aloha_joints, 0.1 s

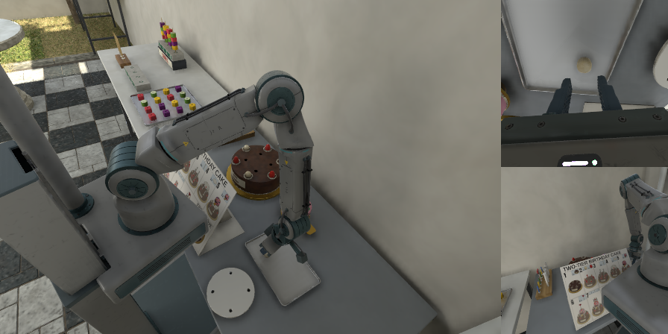R joints 33 56 -22 119 58 35 -12, 311 -260 61, 0 29 -96, -100 3 1, 37. Torso joints 609. Base. Camera -86 -489 882, 54 46 -70, 69 -72 6
[0.583, 0.981, -0.376, 2.078, 1.004, 0.615, -0.207, 0.33, 0.609, 0.000, 0.000, 0.000]

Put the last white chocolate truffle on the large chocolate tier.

[0.615, 1.035, -0.341, 2.051, 1.038, 0.580, -0.241, 0.33, 0.609, 0.000, 0.000, 0.000]
